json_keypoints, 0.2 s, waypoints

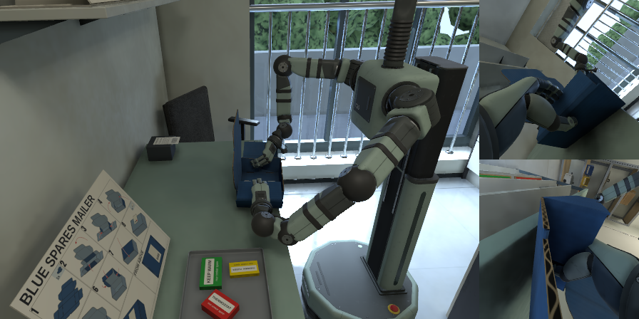R 497 -112 39, 82 -1 -58, 1 100 0, 0, tips 12 31 104, 18 41 105, 3 41 104, -10 40 101. L 495 154 75, -2 -76 -65, 1 65 -76, 48, tips 12 -9 104, 17 -70 105, 3 -70 105, -11 -70 102. Base. Camera 600 1021 693, -3 -88 -48, -100 5 -2
{"right": {"points": [399.1, -110.8, 108.8, 496.8, -121.8, 39.3, 497.1, -101.8, 39.4], "thumb": [12.4, 31.1, 104.1], "index": [18.0, 40.9, 105.1], "middle": [3.2, 41.3, 103.9], "ring": [-10.1, 39.8, 101.4]}, "left": {"points": [497.9, 245.1, 152.7, 495.8, 175.7, 49.1, 494.8, 131.5, 101.3], "thumb": [12.3, -8.8, 104.2], "index": [17.1, -70.0, 105.3], "middle": [3.4, -69.6, 105.4], "ring": [-10.7, -70.2, 101.9]}, "base": [0.0, 0.0, 0.000]}

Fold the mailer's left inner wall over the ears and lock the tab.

{"right": {"points": [398.8, -111.7, 106.7, 496.7, -122.4, 37.5, 496.9, -102.4, 37.6], "thumb": [16.2, 58.3, 90.9], "index": [14.9, 20.2, 93.5], "middle": [3.7, 37.3, 101.8], "ring": [-8.8, 32.9, 97.5]}, "left": {"points": [498.8, 208.6, 164.9, 493.1, 146.5, 56.8, 488.4, 99.1, 105.9], "thumb": [12.4, -9.1, 104.2], "index": [17.2, -70.6, 105.7], "middle": [3.2, -69.9, 105.6], "ring": [-10.6, -70.3, 101.9]}}
